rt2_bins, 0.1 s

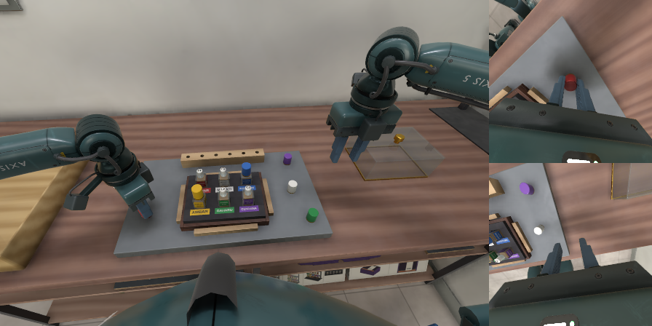R 425 -261 157, 0 0 -100, 0 -100 0, 34. L 405 196 51, 0 0 -100, 77 64 0, 22. Base. Camera 110 -8 478, 70 -7 -71, -10 -99 0

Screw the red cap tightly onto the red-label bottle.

0 128 128 128 128 128 128 176 129 127 139 128 128 152 255 128 128 128
